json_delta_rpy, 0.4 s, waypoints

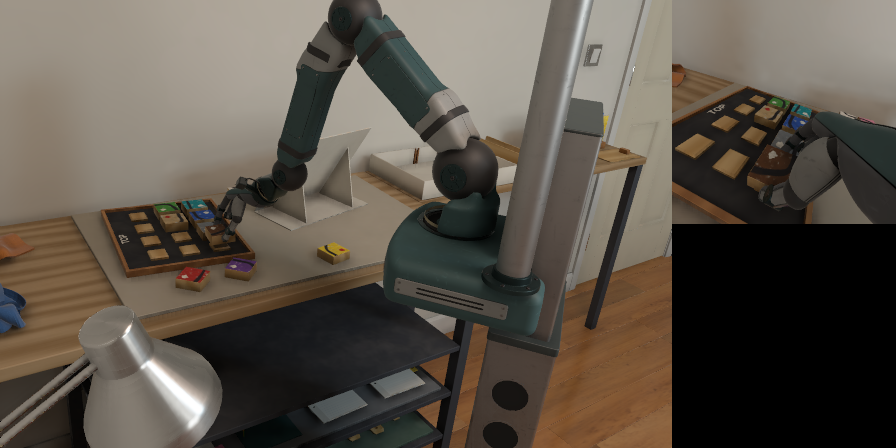R 595 -84 64, 35 32 -88, 73 -68 4, 33, tips 15 13 124, 16 78 125, 6 45 63. Base. Camera -82 1109 708, 29 -86 -41, -93 -35 8

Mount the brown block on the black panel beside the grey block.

{"arm": {"position": {"x": 0.6, "y": -0.5, "z": -18.8}, "rotation": {"roll": 0.3, "pitch": -0.5, "yaw": -0.3}, "grip": 0.19, "thumb": {"thumb_x": 1.2, "thumb_y": 11.3, "thumb_z": -1.0}, "index": {"index_x": 0.9, "index_y": -10.8, "index_z": -1.5}, "middle": {"middle_x": 0.0, "middle_y": 0.1, "middle_z": 0.0}}}
